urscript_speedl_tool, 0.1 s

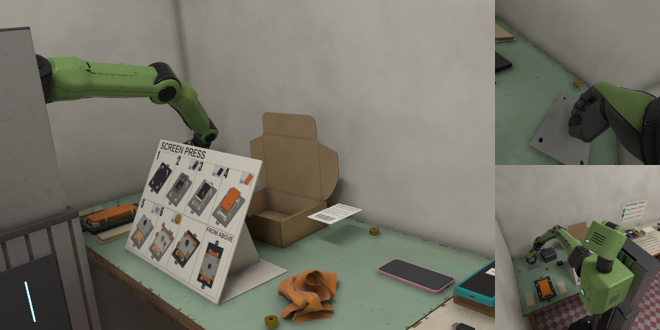R -247 498 1678, 0 100 0, -66 0 75, 19, tips 15 29 124, 24 63 125, 6 64 125, -10 43 56. Base. Camera 528, -3 26 97, 99 10 0

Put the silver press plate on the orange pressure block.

speedl(in_tool([-0.006, 0.002, -0.057, -0.02, 0.24, 0.00]), a=5)
rq_move(244)
set_thumb([0.000, 0.000, 0.000])
set_index([0.000, 0.000, 0.000])
set_middle([0.000, 0.000, 0.000])
set_ring([0.000, 0.000, 0.000])
set_base([0.000, 0.000, 0.00])
